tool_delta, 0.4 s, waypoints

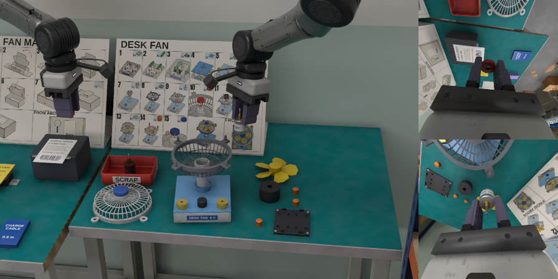R 66 688 1323, -12 99 -8, -59 -1 81, 27. L -341 642 1290, 0 100 0, -21 0 -98, 26. Base. Camera 873, -1 49 87, 100 3 0

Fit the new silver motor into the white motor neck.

R596498511501501502475 L499500500500500502474 B500500500
